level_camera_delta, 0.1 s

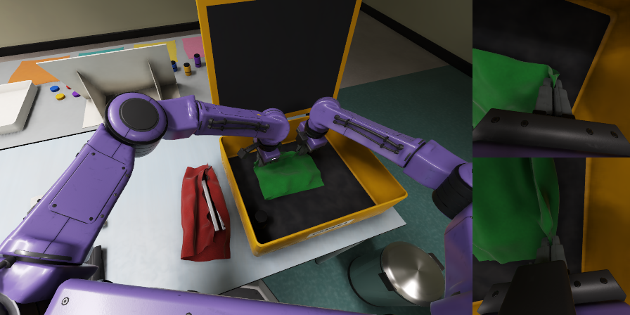R 240 609 466, -4 99 12, -35 -13 93, 6. L 89 610 417, -4 99 12, -33 -13 93, 7. Base. Head 6 54. Camera 642, 0 81 58, 100 0 0

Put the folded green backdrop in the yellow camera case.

R500502503502500501521 L499501503502500501521
